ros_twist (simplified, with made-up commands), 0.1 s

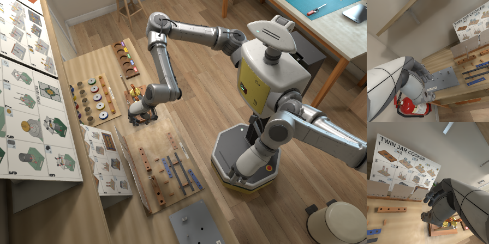R 669 -74 1139, -1 -1 -100, 86 -50 0, 26, tips 15 29 134, 26 72 135, 7 72 136, -11 43 71. L 426 362 1254, 0 0 -100, -96 -27 0, 35, tips 14 -25 134, 26 -77 136, 7 -77 135, -11 -43 71. Base. Camera 659 554 2061, -15 -50 -85, -90 42 -8

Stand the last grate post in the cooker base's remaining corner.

right_twist: {linear: {x: 0.051, y: 0.164, z: 0.003}, angular: {x: 0.00, y: 0.01, z: 0.69}}
right_gripper: {position: 0.026}
right_thumb: {thumb_x: 0.000, thumb_y: 0.000, thumb_z: 0.000}
right_index: {index_x: 0.000, index_y: 0.000, index_z: 0.000}
right_middle: {middle_x: 0.000, middle_y: 0.000, middle_z: 0.000}
right_ring: {ring_x: 0.000, ring_y: 0.000, ring_z: 0.000}
left_twist: {linear: {x: 0.000, y: 0.000, z: 0.000}, angular: {x: 0.00, y: 0.00, z: 0.00}}
left_gripper: {position: 0.035}
left_thumb: {thumb_x: 0.000, thumb_y: 0.000, thumb_z: 0.000}
left_index: {index_x: 0.000, index_y: 0.000, index_z: 0.000}
left_middle: {middle_x: 0.000, middle_y: 0.000, middle_z: 0.000}
left_ring: {ring_x: 0.000, ring_y: 0.000, ring_z: 0.000}
cmd_vel: {linear: {x: 0.000, y: 0.000}, angular: {z: 0.00}}
